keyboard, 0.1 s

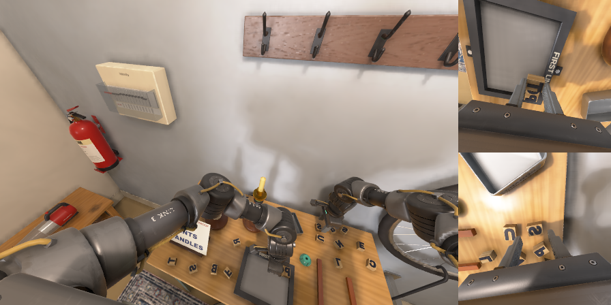R 461 769 355, 0 100 0, 23 0 97, 52. L 185 762 188, 10 99 -4, 36 0 93, 33. Base. Camera 822, 0 65 76, 100 0 0

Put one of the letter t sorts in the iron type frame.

L> a1 x33
